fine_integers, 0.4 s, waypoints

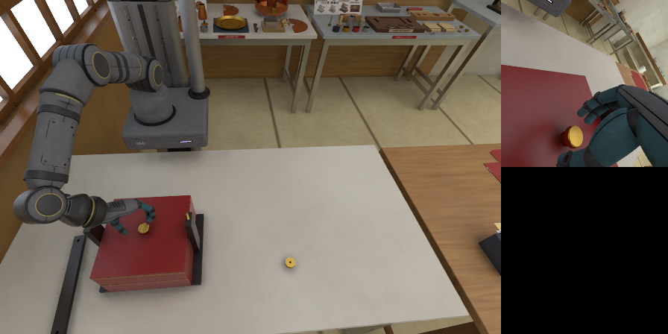R 519 22 167, 8 9 -99, -52 85 4, 49, tips 13 7 105, 20 69 105, 6 69 105. Base. Camera 837 256 754, -63 9 -77, 10 99 4
51934,2194,16701,-8181,29207,1013,4891,1251,731,10450,2040,6895,10547,580,6869,10505,0,0,0

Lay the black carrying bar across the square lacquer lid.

51473,-2165,19541,-6884,29528,984,4872,1251,831,10450,2032,6984,10542,576,6973,10494,5,0,0
